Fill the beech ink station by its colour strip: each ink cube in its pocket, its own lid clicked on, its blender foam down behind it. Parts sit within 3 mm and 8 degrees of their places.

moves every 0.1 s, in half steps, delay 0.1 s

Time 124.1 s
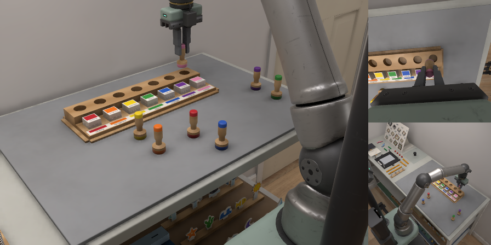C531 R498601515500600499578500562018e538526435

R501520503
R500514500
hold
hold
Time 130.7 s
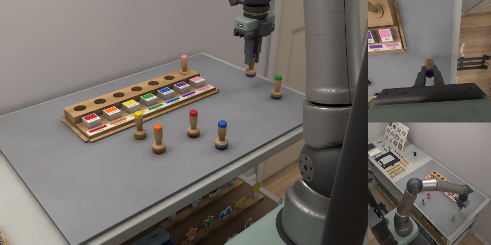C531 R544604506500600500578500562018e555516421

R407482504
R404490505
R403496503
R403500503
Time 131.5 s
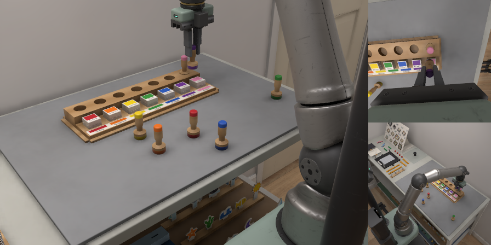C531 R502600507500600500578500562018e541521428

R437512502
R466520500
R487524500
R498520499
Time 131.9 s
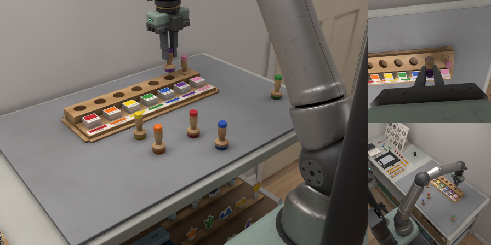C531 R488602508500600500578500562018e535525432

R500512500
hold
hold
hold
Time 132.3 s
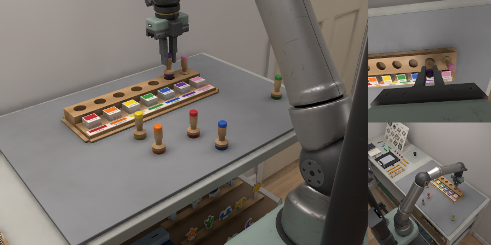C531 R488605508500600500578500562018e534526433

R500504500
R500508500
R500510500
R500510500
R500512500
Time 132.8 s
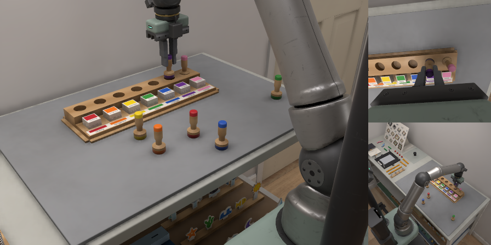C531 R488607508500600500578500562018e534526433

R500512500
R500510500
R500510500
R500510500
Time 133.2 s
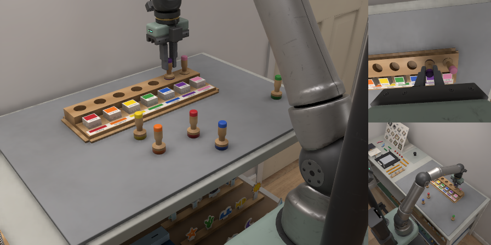C531 R488609508500600500578500562018e534526434

R500506500
hold
hold
R500500500500500500515
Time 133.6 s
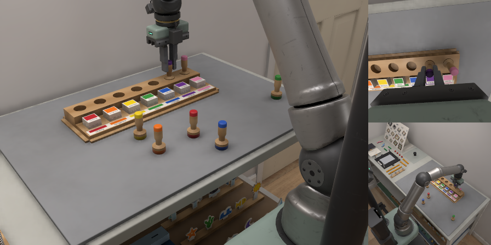C531 R488611508500600500578500562018e534527434

hold
hold
hold
R500496500
R500484500
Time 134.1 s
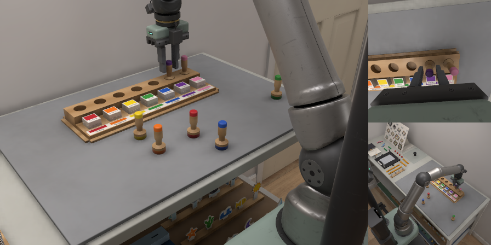C531 R488611508500600500578500562033e534527434

R501468496
R507452488
R513446471500500500510
R525460437
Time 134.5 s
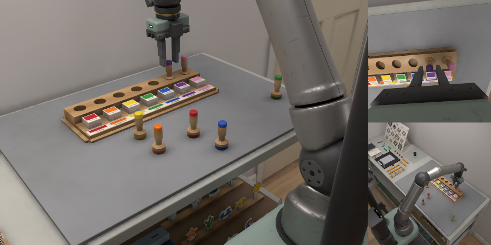C531 R489604507500600500578500562033e535525432

R536476409
R540486398
R540494398
R539498399
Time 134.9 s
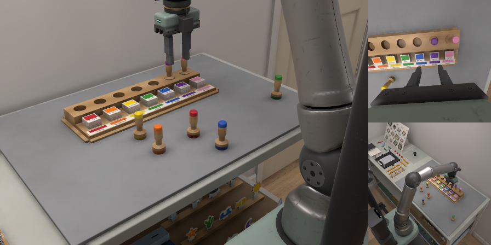C531 R496598489500600500578500562043e544516416

R540498398
R540500398
R540500398
R538500397
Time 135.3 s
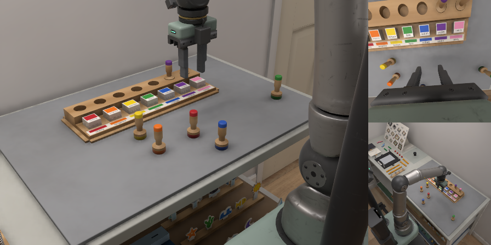C531 R505598467500600501578500562043e556510397

R540500398
R539502399
R538508403
R532518420
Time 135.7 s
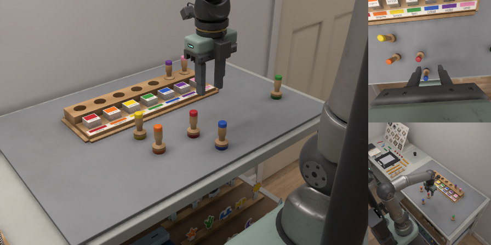C531 R513598444500600501578500562043e569510378

R521526444
R511530470
R503528491
R500520500
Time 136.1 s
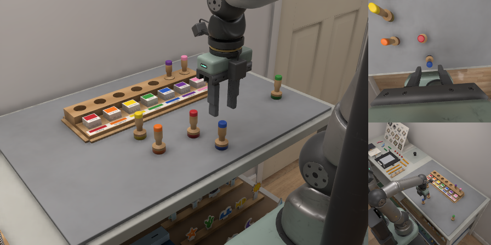C531 R518603431500600500578500562043e576512369

R500512500
R500506500
hold
hold
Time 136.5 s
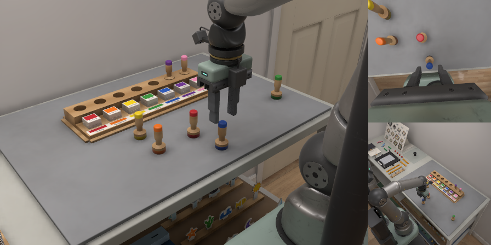C531 R518606431500600500578500562043e575512370

R500510500
R500524500
R500530500
R500532500
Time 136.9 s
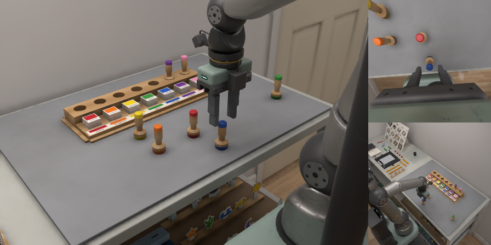C531 R518609431500600500578500562043e574511371

R500528500
R500520500
R500512500
R500506500
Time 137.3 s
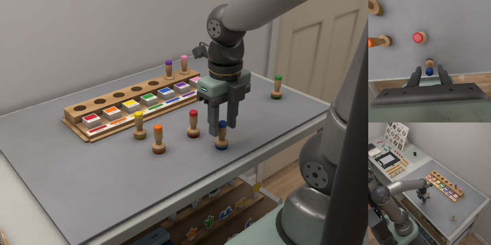C531 R518615431500600500578500562043e572511374

R500504500
hold
hold
R500498500500500500466
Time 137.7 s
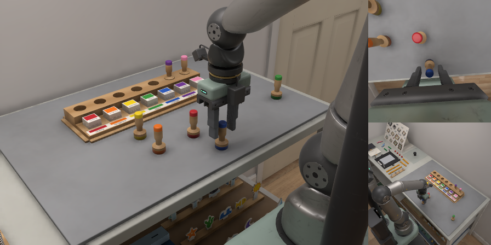C531 R518616431500600500578500562043e572511375

hold
R500500500
hold
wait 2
R500488500
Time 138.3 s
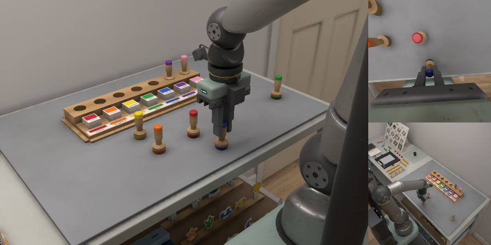C531 R518616431500600500578500562018e572511375

R500472500
R500452500
R496438505
R485432524
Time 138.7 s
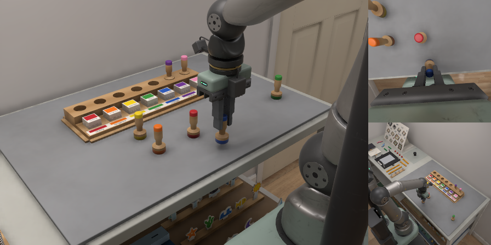C531 R518610431500600500578500562018e574511372

R472438547
R460462568
R451486580
R447498585
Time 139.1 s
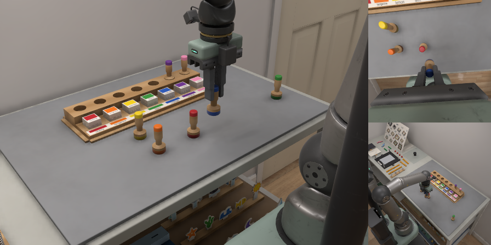C531 R513597440500600500578500562018e570510377

R450500584
R449500586
R448500588
R447502585
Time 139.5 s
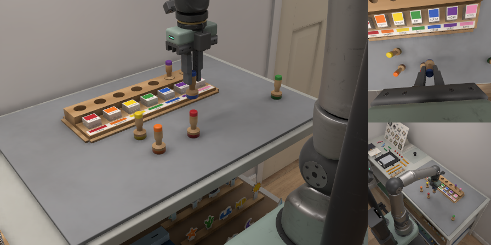C531 R501597459500600499578500562018e557510394

R448502583
R447502585
R449504586
R449508586
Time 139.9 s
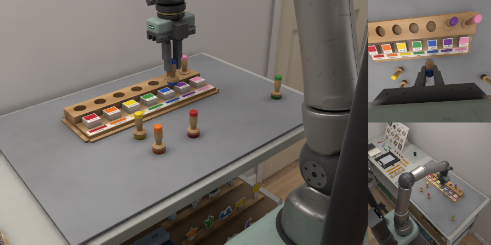C531 R490597478500600499578500562018e545514411

R450512582
R458518568
R469522550
R483526530
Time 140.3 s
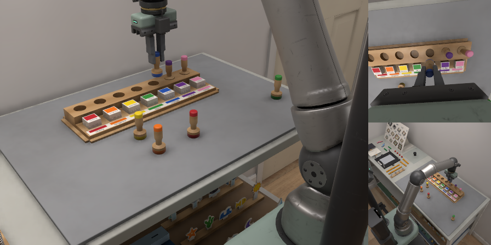C531 R479599495500600499578500562018e534522426

R494528511
R499520502
R500512500
R500506500
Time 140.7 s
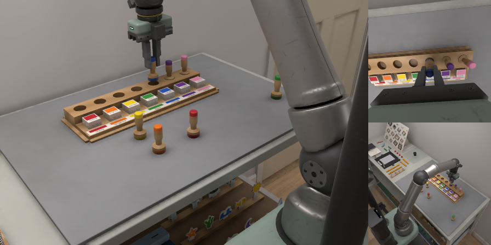C531 R477605499500600500578500562018e531525430

R501502498
hold
hold
hold
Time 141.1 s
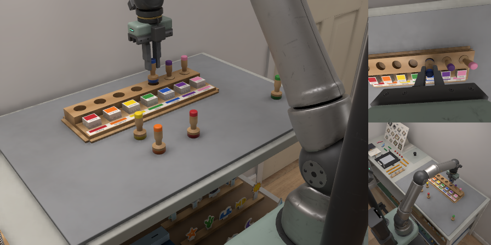C531 R477606499500600500578500562018e531525430

R500504500
R500510500
R500512500
R500510500
R500510500
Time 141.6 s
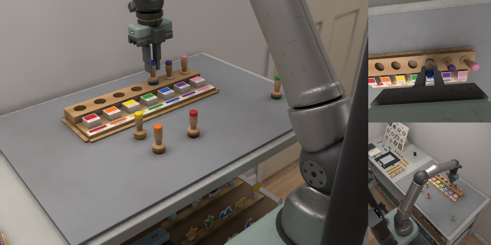C531 R477607499500600500578500562018e531526430

R500512500
R500512500
R500510500
R500508500
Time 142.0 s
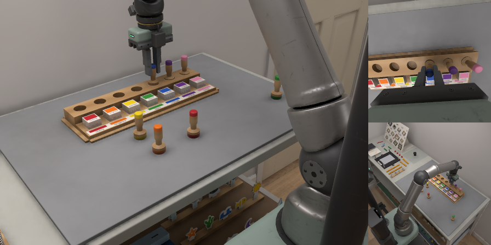C531 R477610499500600500578500562018e531526431

hold
hold
R500500500500500500515
hold
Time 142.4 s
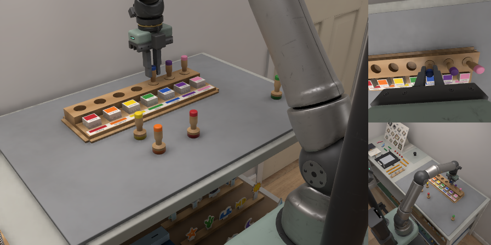C531 R477611499500600500578500562018e531526431

hold
hold
R500496500
R500484500
R502470501
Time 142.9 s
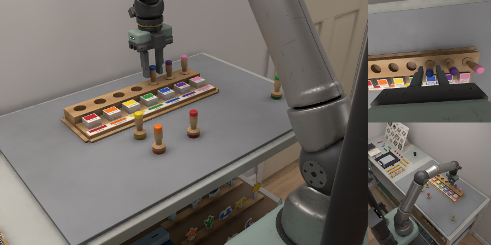C531 R477610499500600500578500562033e531526431

R509454499
R524448498500500500510
R558460494
R586476491
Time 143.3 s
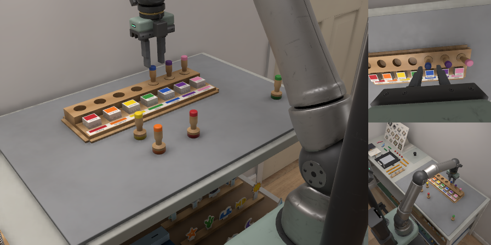C531 R479601499500600500578500562043e533524428

R598486489
R600494490
R600496490
R600498490
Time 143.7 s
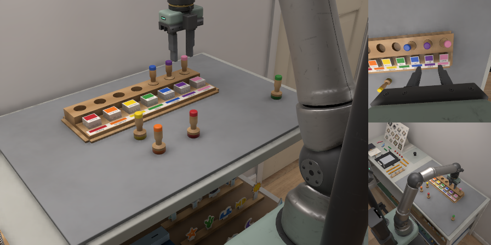C531 R500598497500600500578500562043e544517421

R599500492
R599500492
R600500490
R598500489
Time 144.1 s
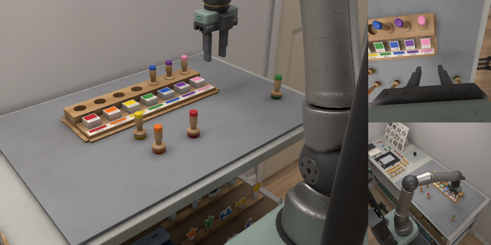C531 R522598495500600500578500562043e552513413

R597502491
R600502490
R600506490
R593512490
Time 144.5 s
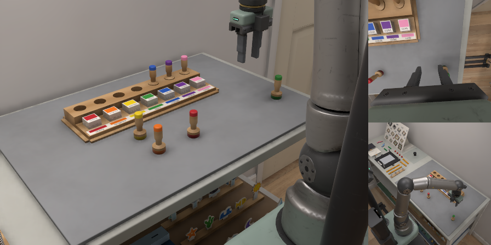C531 R544598492500600500578500562043e558512407

R577520492
R555522495
R529526498
R508526501
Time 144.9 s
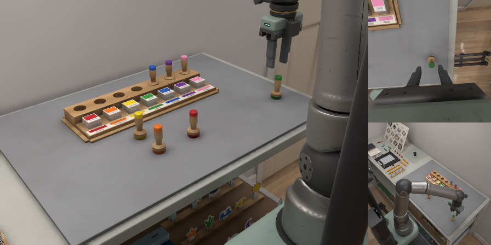C531 R561602491500600500578500562043e561511406

R500520500
R500512500
hold
hold
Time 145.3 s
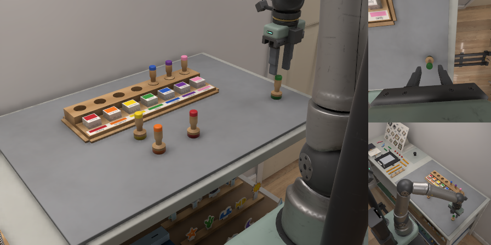C531 R562606491500600500578500562043e561512408

hold
R500512500
R501524498
R501532498
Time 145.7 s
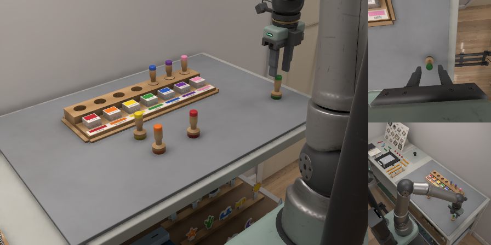C531 R562608491500600500578500562043e561512408

R500532500
R499528502
R500522500
R501512498
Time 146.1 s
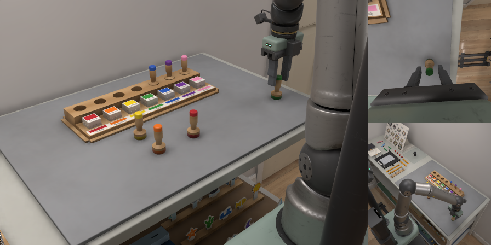C531 R562614491500600500578500562043e560512411

R500506500
hold
hold
R500500500500500500466
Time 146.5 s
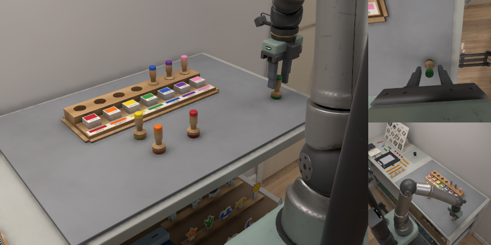C531 R562616490500600500578500562043e560513412

hold
hold
hold
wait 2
R500486500
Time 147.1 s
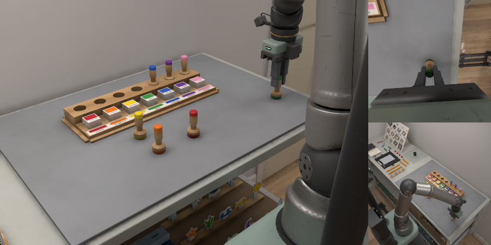C531 R562616490500600500578500562018e560513412

R498468499
R490448498
R478436501
R455428500
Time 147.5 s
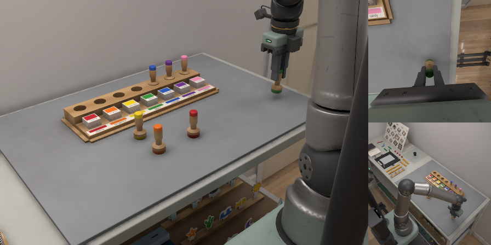C531 R561609490500600500578500562018e560512409

R432432500
R413446500
R402464500
R394480499
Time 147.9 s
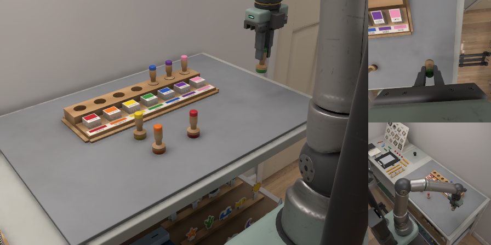C531 R547595490500600500578500562018e559511404

R391490500
R391496500
R391498500
R393500501
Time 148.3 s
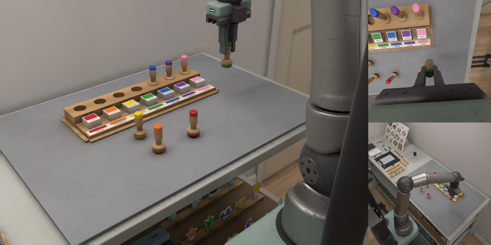C531 R524592490500600500578500562018e554512408

R394500499
R392500498
R391500500
R391502500
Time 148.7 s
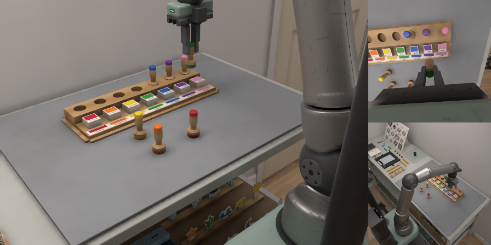C531 R500591490500600500578500562018e546515415

R394502499
R394508499
R399520501e449534539
R430538500
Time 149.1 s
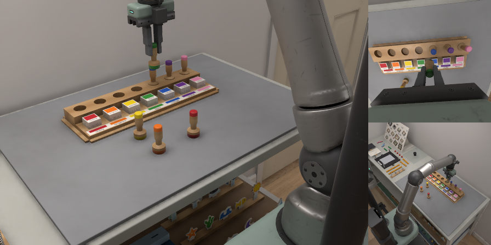C531 R476592490500600500578500562018e535521423

R468552501
R489548500
R497538501
R500524500
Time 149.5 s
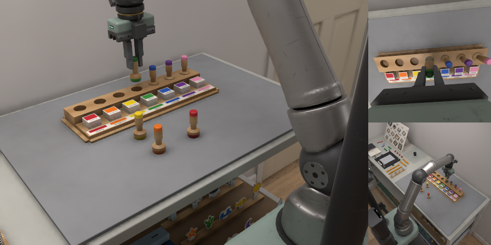C531 R466602491500600500578500562018e529525428

R500514500
hold
hold
hold
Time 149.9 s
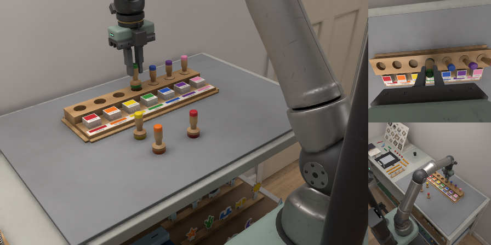C531 R466606490500600500578500562018e528526429

R502502501
R502506501
R501510498
R501512498
R500512500
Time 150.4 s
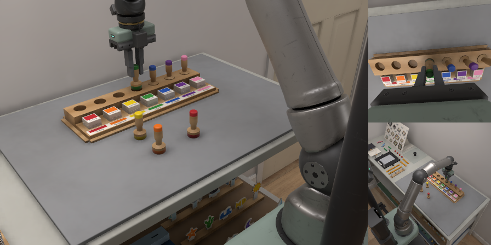C531 R466607490500600500578500562018e528526429

R499510502
R500512500
R500512500
R500510500
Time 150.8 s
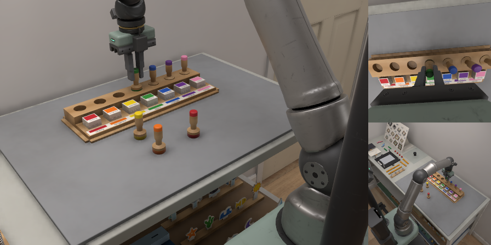C531 R466609490500600500578500562018e528526429

hold
hold
R500500500500500500515
hold
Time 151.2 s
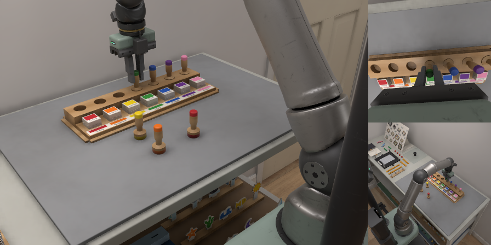C531 R466611490500600500578500562018e528526429

hold
hold
hold
R500490500
R500478500
